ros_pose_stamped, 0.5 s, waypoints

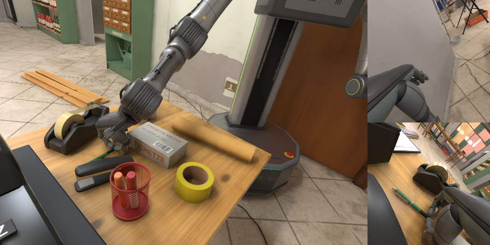R 504 -677 459, -13 8 -99, -54 -84 0, 0, tips 21 43 127, 23 64 129, 8 52 85, -12 48 75, -25 47 68. L 601 266 618, 0 0 -100, -100 0 0, 114, tips 18 13 147, 25 -124 148, 5 -125 149, -15 -125 145, -33 -123 122. Camera 999 -531 875, -86 9 -51, 3 99 14
right_pose: {position: {x: 0.5040, y: -0.6774, z: 0.4590}, orientation: {x: -0.957, y: 0.280, z: 0.072, w: 0.022}}
right_gripper: {position: 0.0000}
right_thumb: {thumb_x: 0.0207, thumb_y: 0.0427, thumb_z: 0.1271}
right_index: {index_x: 0.0229, index_y: 0.0636, index_z: 0.1286}
right_middle: {middle_x: 0.0078, middle_y: 0.0517, middle_z: 0.0847}
right_ring: {ring_x: -0.0116, ring_y: 0.0479, ring_z: 0.0747}
right_little: {little_x: -0.0249, little_y: 0.0467, little_z: 0.0677}
left_pose: {position: {x: 0.6006, y: 0.2656, z: 0.6184}, orientation: {x: 0.707, y: -0.707, z: -0.001, w: 0.000}}
left_gripper: {position: 0.1142}
left_thumb: {thumb_x: 0.0179, thumb_y: 0.0126, thumb_z: 0.1470}
left_index: {index_x: 0.0251, index_y: -0.1241, index_z: 0.1484}
left_middle: {middle_x: 0.0048, middle_y: -0.1245, middle_z: 0.1491}
left_ring: {ring_x: -0.0149, ring_y: -0.1253, ring_z: 0.1446}
left_little: {little_x: -0.0334, little_y: -0.1230, little_z: 0.1224}

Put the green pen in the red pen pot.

right_pose: {position: {x: 0.5051, y: -0.6769, z: 0.4882}, orientation: {x: -0.955, y: 0.289, z: 0.070, w: 0.024}}
right_gripper: {position: 0.0004}
right_thumb: {thumb_x: 0.0215, thumb_y: 0.0483, thumb_z: 0.1253}
right_index: {index_x: 0.0236, index_y: 0.0577, index_z: 0.1262}
right_middle: {middle_x: 0.0079, middle_y: 0.0518, middle_z: 0.0769}
right_ring: {ring_x: -0.0115, ring_y: 0.0489, ring_z: 0.0697}
right_little: {little_x: -0.0248, little_y: 0.0480, little_z: 0.0625}
left_pose: {position: {x: 0.6006, y: 0.2656, z: 0.6185}, orientation: {x: 0.707, y: -0.707, z: 0.000, w: 0.001}}
